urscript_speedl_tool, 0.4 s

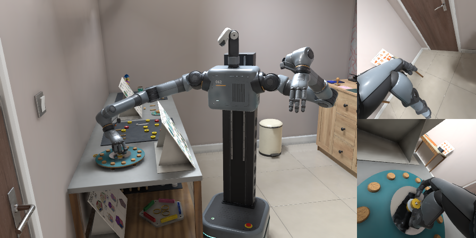R -360 696 1624, 0 100 -1, 64 0 -77, 18, tips 17 23 108, 26 70 109, 6 43 74, -13 40 67. L 482 387 1337, 0 100 0, 39 0 92, 96, tips 17 13 122, 29 -106 123, 6 -107 125, -18 -107 121. Base. Camera 736, -2 30 95, 100 5 0

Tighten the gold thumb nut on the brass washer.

speedl(in_tool([0.000, -0.001, -0.001, 0.01, 0.00, -0.02]), a=5) # right
rq_move(207) # right
set_thumb([0.000, 0.000, 0.000]) # right
set_index([0.000, 0.000, 0.000]) # right
set_middle([0.000, 0.000, 0.000]) # right
set_ring([0.000, 0.000, 0.000]) # right
speedl(in_tool([0.000, 0.000, 0.000, 0.00, 0.00, 0.00]), a=5) # left
rq_move(0) # left
set_thumb([0.000, 0.000, 0.000]) # left
set_index([0.000, 0.000, 0.000]) # left
set_middle([0.000, 0.000, 0.000]) # left
set_ring([0.000, 0.000, 0.000]) # left
set_base([0.000, 0.000, 0.000])
